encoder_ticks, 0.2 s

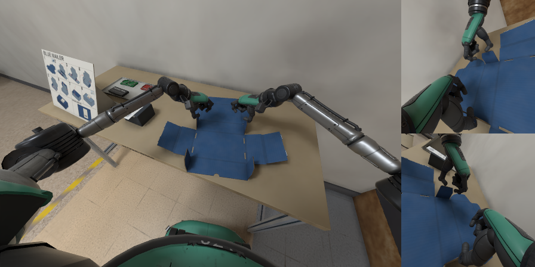R joints 62 36 -59 83 73 -52 -14, 596 -76 884, 6 11 -99, 64 76 12, 24, tips 16 20 107, 16 74 108, 6 43 74, -10 40 66, -22 39 59. L joints 58 40 -57 90 69 -52 -9, 583 93 884, 8 -9 -99, -67 73 -12, 18, tips 16 -24 107, 17 -70 108, 6 -43 74, -10 -40 66, -21 -39 60. Torso joints 262. Base. Head 10 45. Camera 125 14 1310, 62 13 -77, 17 -98 -2
2748,2453,1376,2995,2877,1454,1889,24,16,20,107,16,74,108,6,43,74,-10,40,66,-22,39,59,2712,2500,1398,3067,2828,1456,1944,18,16,-24,107,17,-70,108,6,-43,74,-10,-40,66,-21,-39,60,262,0,0,2048,2163,2556

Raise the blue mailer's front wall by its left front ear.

2746,2470,1374,3047,2920,1413,1824,30,16,16,107,16,77,108,6,44,73,-11,40,66,-21,39,59,2691,2582,1386,3182,2881,1450,1874,17,16,-24,107,17,-70,108,6,-44,74,-10,-40,66,-21,-39,60,262,0,0,2048,2163,2556
